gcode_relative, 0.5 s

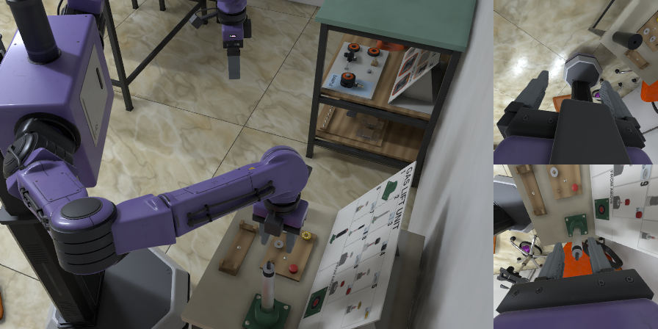R 517 -332 263, 0 0 -100, 90 -43 0, 43. L 448 163 351, 0 0 -100, 0 -100 0, 94. Base. Camera 429 -909 1106, 3 68 -73, 100 -6 -1

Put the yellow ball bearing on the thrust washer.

T1 G91 G1 X49.3 Y85.4 Z-60.1
